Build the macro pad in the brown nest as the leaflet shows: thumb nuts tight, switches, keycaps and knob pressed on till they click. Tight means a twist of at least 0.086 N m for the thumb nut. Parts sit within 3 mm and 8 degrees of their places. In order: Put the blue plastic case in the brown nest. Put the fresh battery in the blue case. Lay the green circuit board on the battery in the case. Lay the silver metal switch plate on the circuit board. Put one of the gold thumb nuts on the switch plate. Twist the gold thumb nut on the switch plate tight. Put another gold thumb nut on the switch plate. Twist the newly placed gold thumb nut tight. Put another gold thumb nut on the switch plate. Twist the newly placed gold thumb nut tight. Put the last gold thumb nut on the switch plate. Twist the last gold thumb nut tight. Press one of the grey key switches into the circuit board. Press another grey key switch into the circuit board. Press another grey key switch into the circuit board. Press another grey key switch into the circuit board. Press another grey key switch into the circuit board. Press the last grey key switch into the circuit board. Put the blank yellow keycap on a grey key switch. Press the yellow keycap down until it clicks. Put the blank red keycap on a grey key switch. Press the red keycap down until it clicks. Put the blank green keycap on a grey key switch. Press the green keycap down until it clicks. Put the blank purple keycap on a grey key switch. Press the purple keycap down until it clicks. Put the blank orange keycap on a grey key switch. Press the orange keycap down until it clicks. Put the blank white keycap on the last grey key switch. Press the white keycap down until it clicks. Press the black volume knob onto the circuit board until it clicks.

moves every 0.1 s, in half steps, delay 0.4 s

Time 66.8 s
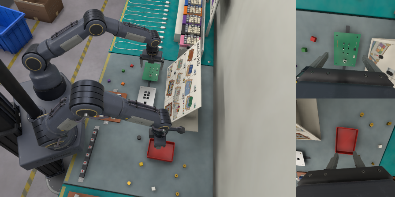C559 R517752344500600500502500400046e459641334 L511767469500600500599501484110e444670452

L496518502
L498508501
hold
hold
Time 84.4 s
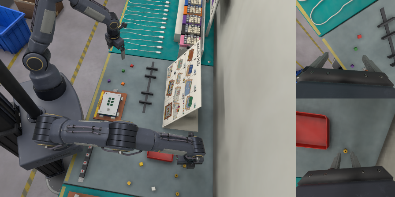C559 R551772324500600500600500502030e483674320 L459752487501600500570499429109e406639467

L497498499
hold
hold
R496516502
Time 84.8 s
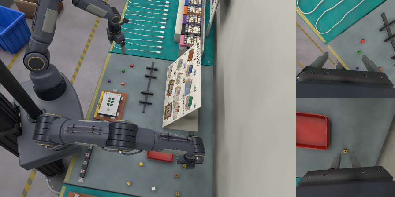C559 R551772324500600500600500502030e483674320 L459752494500600500566499425109e406641470

R496532502
R498534501
R498522501
R497514499
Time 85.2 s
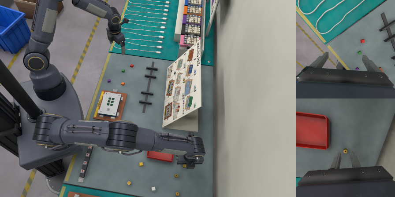C559 R551772324500600500600500502030e483674320 L459752494501600500566500425109e406640469

R497508499
hold
hold
R498498501502500499470
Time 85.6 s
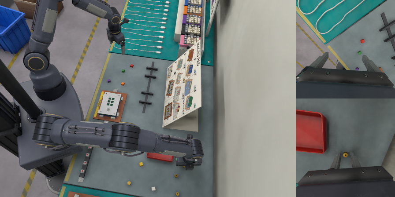C559 R551779324500600500600500502030e485678320 L459752494501600500566500425109e406640469

hold
R498498501500500500500
hold
hold
hold
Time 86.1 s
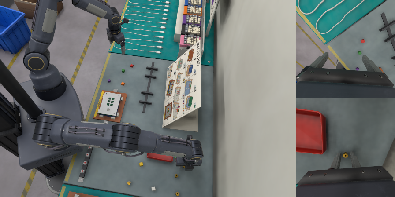C559 R551780324500600500600500502030e485679320 L459752494501600500566500425109e406640469

hold
hold
hold
hold
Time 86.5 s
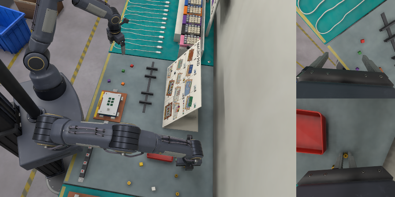C559 R551780325500600500600500502014e485679320 L459752494501600500566500425109e406640469

R497462499
R496426502
R489412513500492500500
R474426524500478500500
R455452548500458500500
R434480572500440500500
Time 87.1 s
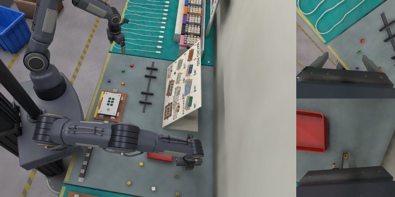C559 R551775324500600500600500502014e484677320 L460752493500600500566500425109e406640469

R427496580498434501500
R425498586500430500500
R426498583501430502500
R426498579501432502500
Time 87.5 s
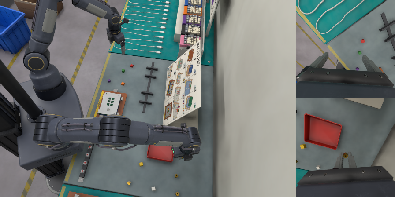C559 R544762332501600500597500525014e478664320 L459752493500600500566500425109e406640469

R426498583500430500500
R427498580500432500500
R426498583501430502500
R427498580501432502500
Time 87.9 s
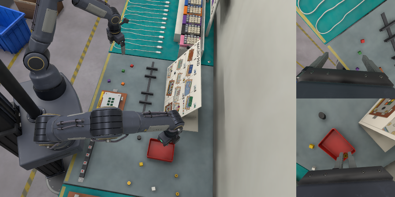C559 R528762350500600500571500570014e472656322 L459752494500600500566500425109e406640469

R426498583500432500500
R424498584500430500500
R427500580500432500500
R427500580501432502500
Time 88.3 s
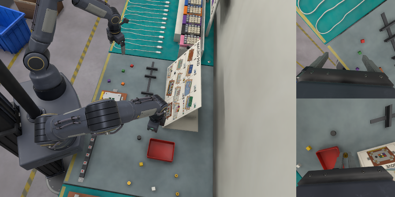C559 R512762368500600500526500597014e470652326 L459752494501600500566500425109e406640469

R427498580501432502500
R427498578502432499500
R425500581502430499500
R425500581500432500500
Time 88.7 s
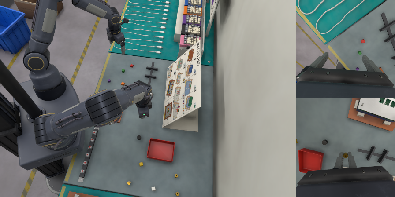C559 R496762387500600499473501596014e470651333 L459752494501600500566500425109e406640469

R425498581500432500500
R431498576501434502500
R441508564501444502500
R455516548500460500500
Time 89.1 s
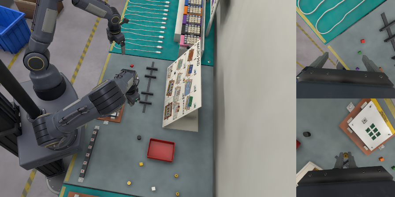C559 R480762404500600500428500570014e471652343 L459752494501600500566500425109e406640469

R475518526502478499500
R490516507
hold
R501502497500500500500
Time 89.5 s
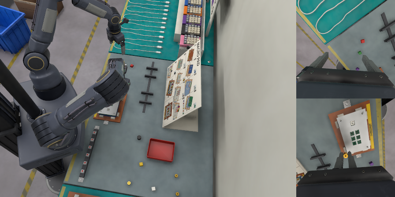C559 R467763420500600500405500531014e473657356 L459752494501600500566500425109e406640469

hold
hold
hold
hold
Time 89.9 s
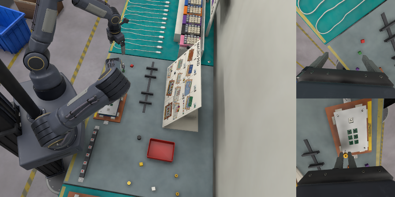C559 R464766422500600500403500525014e474659361 L459752494501600500566500425109e406640469

hold
R498498496
hold
hold
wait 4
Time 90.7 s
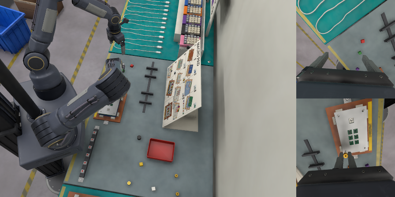C559 R465766422500600500403500525014e474659360 L459752494501600500566500425109e406640469

R499514498
R499526498
R499526498
R499518498
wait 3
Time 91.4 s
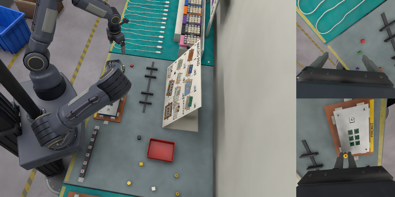C559 R465770422500600500403500525014e474661362 L459752494501600500566500425109e406640469

R499500498500550500500
R499500498500600500500
R499498498500618500500
R499498498500620500500e466470526
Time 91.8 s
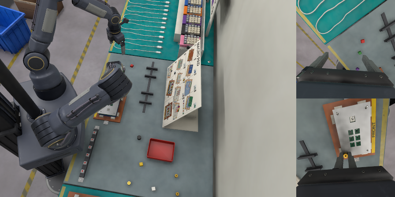C559 R465771422500600500403500525014e475662363 L459752494501600500566500425109e406640469

R499498498500618500500
R499498498499618498500
R499498498500618500500
R499498498500618500500
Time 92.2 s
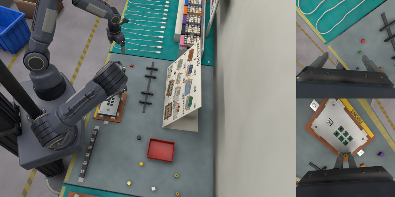C559 R465772422500600500442500582014e471659366 L459752494501600500566500425109e406640469

R497498499500620500500
R496498497500618500500
R498498496500618500500
R499498498500618500500
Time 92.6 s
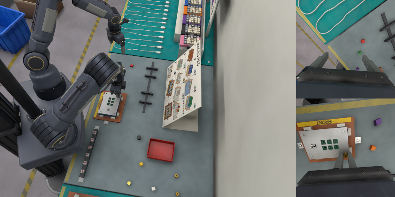C559 R465772422500600500528500596014e464653371 L459752494501600500566500425109e406640470

R499498498500618500500
R499498498500616500500
R498498496500616500500
R498498496500618500500
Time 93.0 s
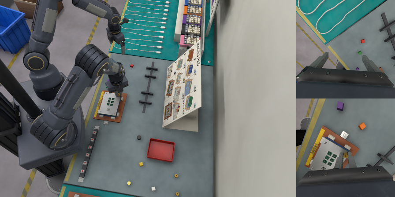C559 R465772422500600500593500538014e456649377 L459752494501600500566500425109e406640470

R499498498500620500500
R499498498500620500500
R498498496500616500500
R498498496500620500500e456506532
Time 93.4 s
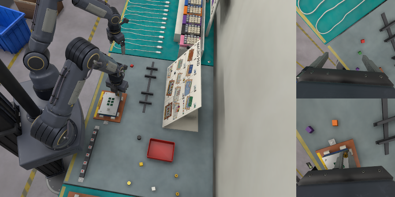C559 R465772422500600500588500452014e447647383 L459752494501600500566500425109e406640470

R499498498500620500500
R499498498500616500500
R499498498500618500500
R498498496500616500500
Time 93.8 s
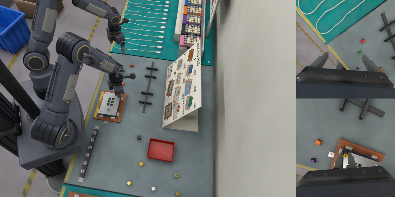C559 R465772422500600500517500401014e438647389 L459752494501600500566500425109e406640470

R499498498500616500500
R498498496500620500500
R499498498500618500500
R499498498500610500510
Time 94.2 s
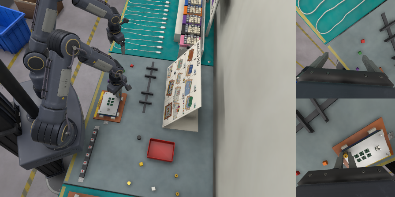C559 R465772422500600500433500425014e428649396 L459752494501600500566500425109e406640469

R499498498500568500507
R499498498500526500500
hold
hold
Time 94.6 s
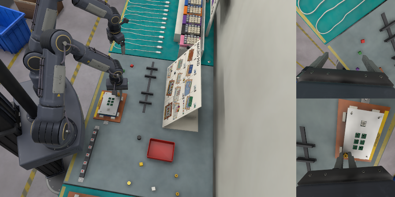C559 R465772422499600500400499504014e419653402 L459752494501600500566500425109e406640469

hold
hold
hold
R498500496500450500500e512494492
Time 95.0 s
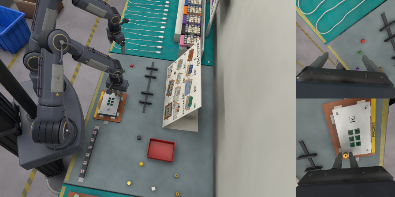C559 R465771422499600500403499525021e416654404 L459752494501600500566500425109e406640469

R498500496500400500500
R499498498502382499500
R499498498502384499500
R499498498500380500500
R501498497500382500500
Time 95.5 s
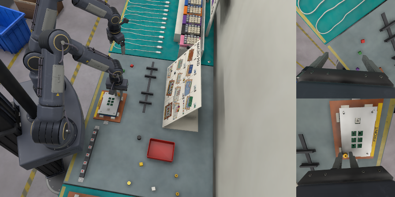C559 R465772422500600500400500499021e417654403 L459752494501600500566500425109e406640469

R499498498500382500500
R498498496500384500500
R498498496500380500500
R499500498500384500500
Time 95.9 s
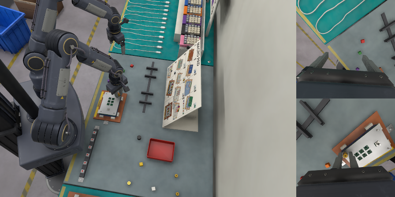C559 R465772422500600500438500421021e426649397 L459752494501600500566500425109e406641469

R499500498500384500500
R499498498500380500500
R498498496500382500500
R499498498500382500500
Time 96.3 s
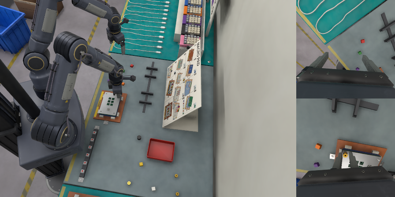C559 R465772422500600500522500403021e436647390 L459752494501600500566500425109e406641469

R499498498500382500500
R499500498500382500500
R498500496500382500500
R499498498500380500500e539512475
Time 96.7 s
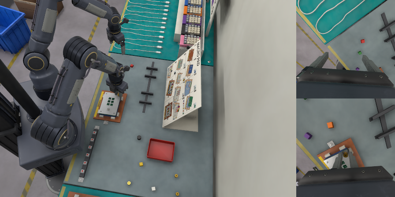C559 R465772422500600500590500457021e445647384 L459752494501600500566500425109e406641469

R499498498500382500500
R499500498500382500500
R499500498500384500500
R499498498500382500500
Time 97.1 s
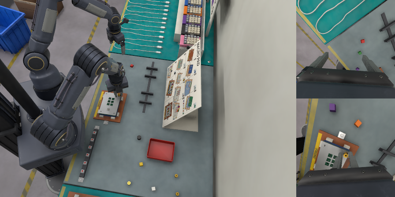C559 R465772422500600500590500544021e454649378 L459752494501600500566500425109e406641469

R498500496500384500500
R498500496500382500500
R499500498500380500500
R499498498500382500500
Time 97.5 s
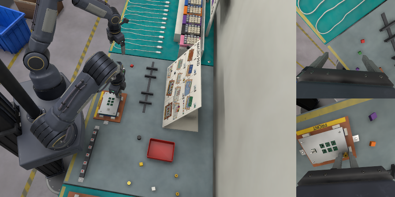C559 R465771422500600500522500598021e463652372 L459752494501600500566500425109e406640470

R499498498501384502500
R499500498501388502479
R499500498500430500500
hold
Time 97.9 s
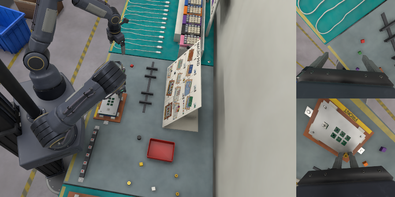C559 R465772422500600500438501578021e470658367 L459752494501600500566500425109e406640470

R497498499
hold
hold
R499498498500550500500
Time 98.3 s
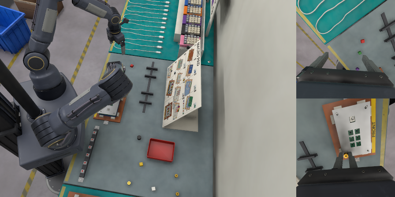C559 R465772422500600500403500525014e475663363 L459752494501600500566500425109e406640470

R499498498502598499500
R497498499502618499500
R497498499500620500500
R499498498500622500500e465474527
R499498498500618500500
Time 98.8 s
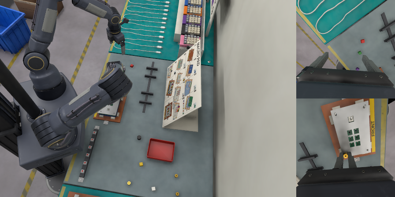C559 R465772422500600500408500538014e474662364 L459752494501600500566500425109e406640470

R499498498500618500500
R499498498500620500500
R499498498500620500500
R498498496498618501500
